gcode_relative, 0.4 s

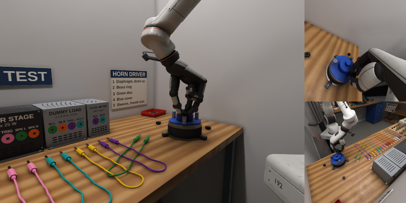R 325 -377 914, -1 1 -100, -87 -49 0, 16, tips 22 47 176, 33 85 177, 8 85 177, -14 57 84, -30 57 76. Base. Camera 422 260 1038, 4 -99 -14, -100 -4 0

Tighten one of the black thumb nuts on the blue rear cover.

G91 G1 X-0.6 Y-0.5 Z-0.5 A-0.2 B-0.2 C-39.9 S1.3
M100 (thumb) 0.0 3.5 -1.5
M100 (index) -0.5 -1.0 -0.3
M100 (middle) 0.3 -1.4 -0.4
M100 (ring) -1.0 1.3 -2.1
M100 (little) -0.7 1.4 -2.9
